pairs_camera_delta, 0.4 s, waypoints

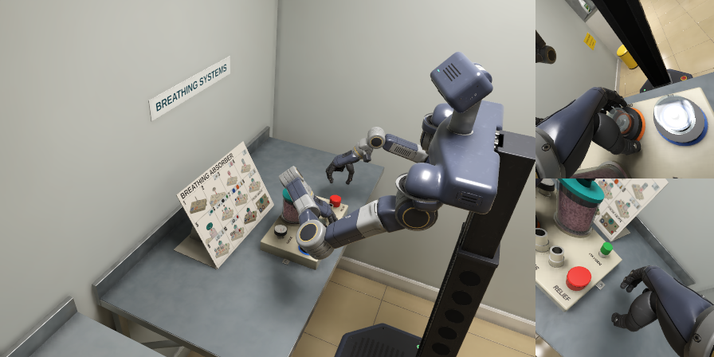R 298 7 1795, -3 83 55, -98 -14 15, 50, tips 15 14 124, 24 79 125, 7 80 125, -9 40 66, -21 39 59. L 189 187 1600, -3 83 56, -100 -6 5, 72, tips 16 -3 125, 21 -90 126, 4 -91 125, -13 -90 122, -28 -90 109. Base. Camera 1928, 3 -83 -56

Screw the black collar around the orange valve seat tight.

R: position x=+0 y=+0 z=+1 thumb thumb_x=+0 thumb_y=+0 thumb_z=+0 index index_x=+0 index_y=+0 index_z=+0 middle middle_x=+0 middle_y=+0 middle_z=+0 ring ring_x=+0 ring_y=+0 ring_z=-1 little little_x=+0 little_y=+0 little_z=-1 | L: position x=+2 y=-1 z=+0 rotation rx=+0.2 ry=-11.7 rz=-7.9 grip=+1 thumb thumb_x=+0 thumb_y=+1 thumb_z=+0 index index_x=+0 index_y=-1 index_z=+0 middle middle_x=+0 middle_y=+0 middle_z=+0 ring ring_x=+0 ring_y=-2 ring_z=+0 little little_x=+0 little_y=-2 little_z=+0 | base forward=+0 left=+0 turn_left=+0.0
